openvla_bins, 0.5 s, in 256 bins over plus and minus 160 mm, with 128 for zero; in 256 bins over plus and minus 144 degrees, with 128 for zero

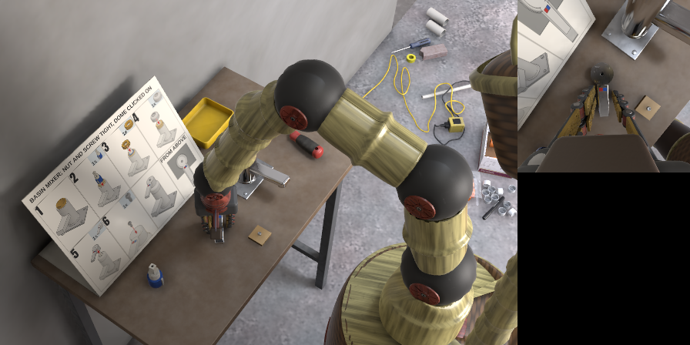R -94 117 1720, -1 38 93, 100 -6 4, 34. Base. Camera 1493, 0 -58 -81

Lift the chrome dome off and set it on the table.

128 106 100 127 128 126 142 128 128 128
